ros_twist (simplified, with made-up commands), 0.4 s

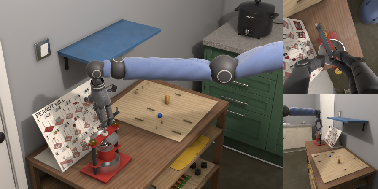R 1104 -226 1052, -6 -7 -100, -60 80 -2, 7, tips 0 -15 176, 15 14 178, -15 14 178. Base. Camera 760 1350 2129, 9 -86 -51, -99 -10 -1

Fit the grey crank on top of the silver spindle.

twist: {linear: {x: 0.006, y: -0.003, z: -0.004}, angular: {x: 0.00, y: 0.00, z: 0.00}}
gripper: {position: 0.000}
thumb: {thumb_x: 0.000, thumb_y: 0.000, thumb_z: 0.000}
index: {index_x: 0.000, index_y: 0.000, index_z: 0.000}
middle: {middle_x: 0.000, middle_y: 0.000, middle_z: 0.000}
cmd_vel: {linear: {x: 0.000, y: 0.000}, angular: {z: 0.000}}
